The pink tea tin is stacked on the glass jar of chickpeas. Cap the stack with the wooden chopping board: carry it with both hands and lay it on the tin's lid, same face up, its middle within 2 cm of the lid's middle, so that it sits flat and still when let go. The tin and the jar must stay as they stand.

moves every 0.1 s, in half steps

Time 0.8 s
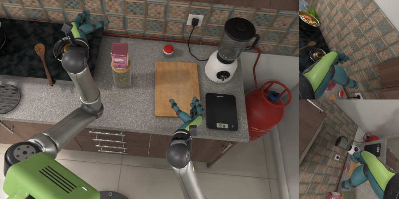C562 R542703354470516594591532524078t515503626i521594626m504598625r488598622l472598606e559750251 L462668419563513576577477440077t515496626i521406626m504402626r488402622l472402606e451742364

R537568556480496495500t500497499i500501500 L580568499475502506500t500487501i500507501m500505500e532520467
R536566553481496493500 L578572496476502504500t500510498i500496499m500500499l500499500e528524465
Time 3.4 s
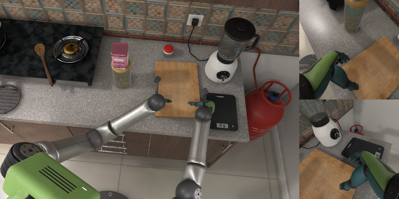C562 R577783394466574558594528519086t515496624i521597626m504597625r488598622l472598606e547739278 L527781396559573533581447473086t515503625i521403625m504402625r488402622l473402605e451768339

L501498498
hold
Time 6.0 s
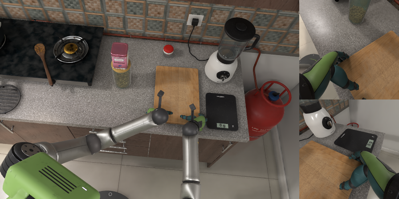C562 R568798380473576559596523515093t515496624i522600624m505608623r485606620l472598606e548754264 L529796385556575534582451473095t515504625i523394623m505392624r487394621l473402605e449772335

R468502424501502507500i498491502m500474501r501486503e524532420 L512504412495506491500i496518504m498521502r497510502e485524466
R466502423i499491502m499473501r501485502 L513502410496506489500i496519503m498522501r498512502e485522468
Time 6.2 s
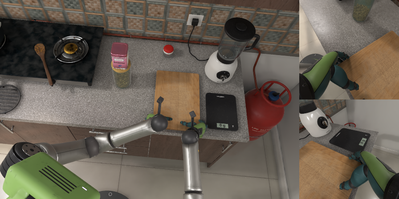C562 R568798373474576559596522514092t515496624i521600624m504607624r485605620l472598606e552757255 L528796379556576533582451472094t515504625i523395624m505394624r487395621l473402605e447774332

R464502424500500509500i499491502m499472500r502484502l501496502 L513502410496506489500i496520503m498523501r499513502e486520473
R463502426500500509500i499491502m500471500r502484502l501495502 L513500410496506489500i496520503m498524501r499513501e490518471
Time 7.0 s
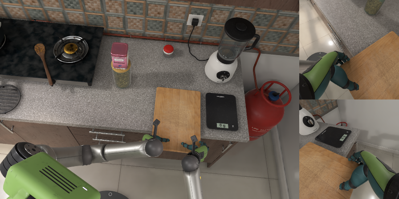C562 R568798344475576560597524510081t515496624i521591626m503594625r487593622l473595607e558761227 L522796351559575530580450468080t515504624i520411626m503407625r487408622l473402605e441780325

R546478489505498513500i500497500r502484501l500503499 L442478492497502483500m501522498e448538434
R537476474508502520500i500504499r500499501l499503499 L452484483497498479500i500497500m501511499r501498500e446532442
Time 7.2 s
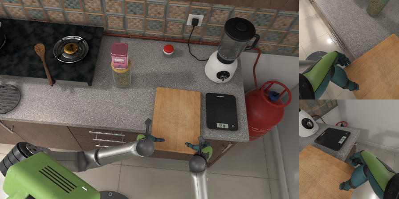C562 R573796343471573562595529511069t515496624i521590626m504571622r489583622l473595607e560758225 L516793350564572528577445468067t515504624i519420627m503424624r487413622l473402605e436784318

R527482462511506528500i500507499m500507502r499511500 L461486474497496474500i502486500m501486502r500491500
R525486459514506531500i500507499m500519503r499514500 L465488472496496471500i502484499m500480502r500491500
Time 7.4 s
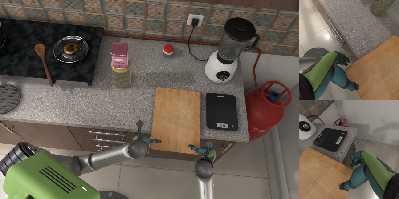C562 R574794339466569564593536510071t515496624i521593626m504572623r488587623l472597606e561757220 L514792347568567528573439469071t515504624i519414627m504421625r488409622l473402605e430787313

R525486459514506531500m500523503r499510499 L465492472497498470500i502489499m500482501r500494499
R523490458514506531500m500518501 L464494473499498470500
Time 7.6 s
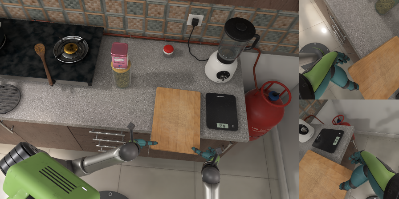C562 R577792334459559570587549510082t515496624i521597625m504591625r488597622l472598606e561756215 L510791343577557528564429470084t515504625i521404626m504405626r488403622l473402605e423789309

R521494461515506532500 L463498475499496470500e419510469
R520498463515506532500r500501500 L466502479497496470500r500499500
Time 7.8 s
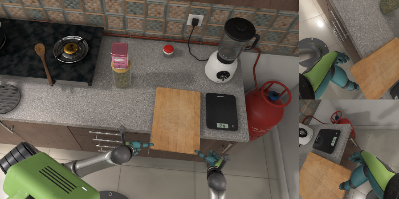C562 R579791330454549574580558511086t515496624i521597625m504597626r487597622l472598606e562755209 L506790340582549529556422472086t515504624i521403626m504403626r488403621l473402605e414790306

R519502465513506533500 L467506481497498470500
R519504467514506531500 L468508484499498470500
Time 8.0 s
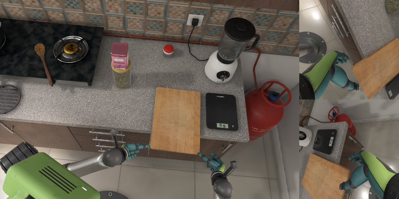C562 R581791327451542576575565512086t515496624i521597625m504597626r487598622l472598606e561754205 L503790339586542529549417473086t515504624i521403626m504403626r488402621l473402605e405790302

R517508470514506531500 L469510485499498470500
R514510471515506532500 L473512487497498470500e416486459
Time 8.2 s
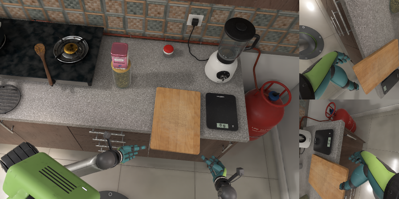C562 R583792324448530580565575515086t515496624i521597625m504597625r487598622l472598606e560754202 L500791337591529529537411474086t515504624i521403626m504403626r488402621l473402605e395789299

R511512474514506531500 L476514490497498470500e425482443
R510516476514506531500 L477518493499498470500e434478434
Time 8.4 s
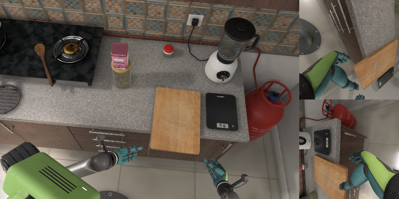C562 R584793321447519582556581517086t515496624i521597625m504597625r488598622l472598606e559755200 L497792336594519529527407475086t515504624i521403626m504403626r488402621l473402605e387788293

R507518481514506531500 L479518497498498472500e444476437
R503520484515508532500 L483520498498498472500e453476446
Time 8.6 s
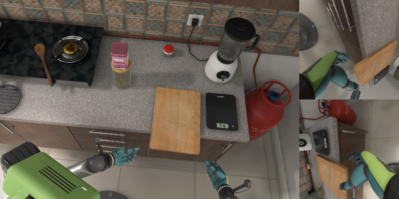C562 R585794319447508585546586521086t515496624i521597625m504597625r488598622l472598606e557757199 L496794335595509530517404476086t515504624i521403626m504403626r488402621l473402605e381785286

R500520487515506532500 L488522501499498470500e460476454
R496522489514506531500 L492524503499496470500e471480464
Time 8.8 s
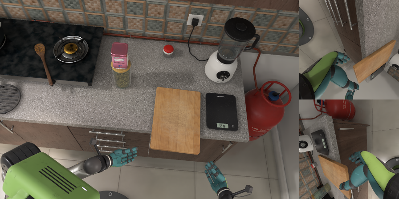C562 R584796318449497586536590525086t515496624i521597625m504597625r488598622l472598606e554761199 L495796335595499531506403477086t515504624i521403626m504403626r488402621l473402605e376782281

R493524492514506531500 L496526505499498470500e480484472
R488526497514506531500 L502524505499498470500e489490481
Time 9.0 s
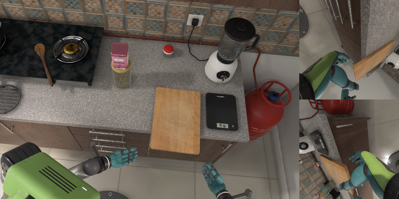C562 R583798317452486587526592529086t515496624i521597625m504597625r488598622l472598606e551764199 L494798336594488531495403478086t515504624i521403626m504403626r488402621l473402605e374781278

R486526502513506533500 L507524508497498470500e501498489
R482526505513506533500 L513526511496498471500e509502495
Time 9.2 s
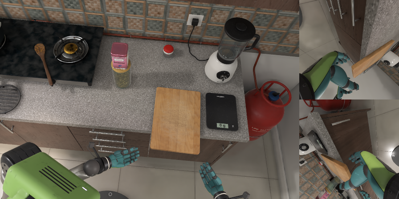C562 R582801317456477587515593532086t515496624i521597625m504597625r488598622l472598606e548767201 L495801337592478533484404479086t515504624i521403626m504403626r488402621l473402605e374780277

R476526508515506532500 L518526513498498472500e518508504
R471526513515506532500 L525524517499498470500e523514516
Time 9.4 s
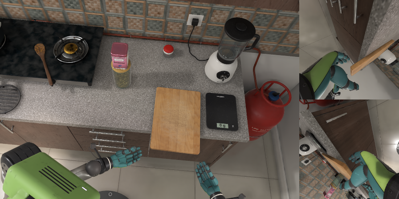C562 R579803318462466586504593538086t515496624i521597625m504597625r488598622l472598606e545771203 L497803339589468534474406479086t515504624i521403626m504403626r488402621l473402605e376781277

R470524516513506529500 L530522517498498472500e525516526
R469522518511506528500 L532520516497500474500
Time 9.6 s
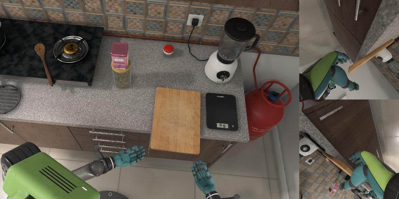C562 R576805320468459585495591542086t515496624i521597625m504597625r488598622l472598606e541774206 L501805341585460535465409480086t515504624i521403626m504403626r488402621l473402605e379783280

R472518517509506522500 L529516514499500479500
R480512514507504517500 L522512513498500486500
